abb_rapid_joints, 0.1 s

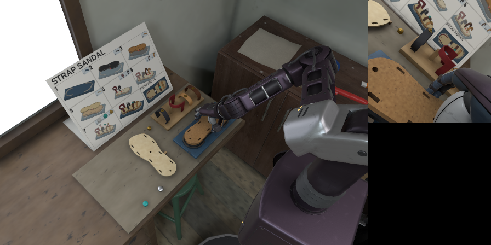R joints 75 80 -114 124 20 -51 87, 396 -310 54, -1 -1 -100, 99 -17 -1, 58, tips 14 3 105, 20 72 105, 6 76 105, -8 35 47, -18 35 43. Torso joints 734. Base. Camera 137 290 960, 30 -50 -81, -84 -54 3
MoveAbsJ [74.6,79.9,-113.6,124.3,20.2,-50.7,86.8], vmax, fine, tool0;
g_MoveTo 57.9;
Set_thumb [14.0,3.4,104.6];
Set_index [19.9,72.3,105.2];
Set_middle [5.9,75.6,104.9];
Set_ring [-8.1,35.2,47.4];
Set_little [-18.4,35.4,43.1];
Set_torso [734.0];
Set_base [0.0,0.0,0.0];

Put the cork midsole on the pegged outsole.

MoveAbsJ [73.6,79.3,-113.8,123.4,18.8,-50.1,88.0], vmax, fine, tool0;
g_MoveTo 43.1;
Set_thumb [14.8,28.8,102.2];
Set_index [18.9,58.6,104.2];
Set_middle [5.4,62.1,102.9];
Set_ring [-8.1,35.3,47.2];
Set_little [-18.2,35.4,43.2];
